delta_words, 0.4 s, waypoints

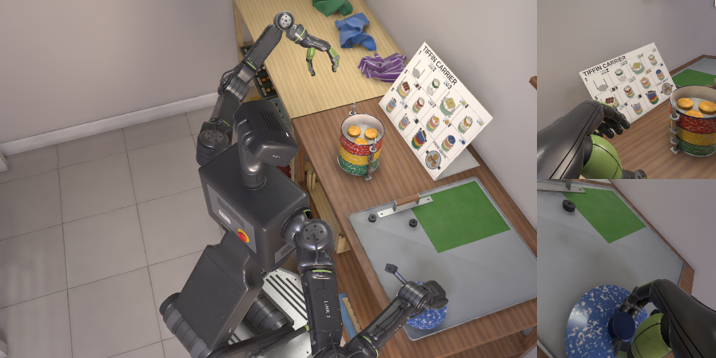R 406 1432 613, -2 100 0, 84 2 54, 34, tips 15 23 124, 23 72 125, 6 72 125, -10 40 65, -21 39 59. L 154 1217 1406, 19 89 -42, -98 18 -6, 60, tips 15 -9 125, 21 -85 125, 4 -84 125, -12 -85 122, -27 -87 109. Base. Camera 2286, -3 80 60, 100 4 0

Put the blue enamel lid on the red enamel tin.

R right 1 up 14 away 3 close 16t501520495i499489498m500490497r500500496l501500496 L right 0 tipaway 0t500500500i500500500m500500500r500500500l500500500 B500500500
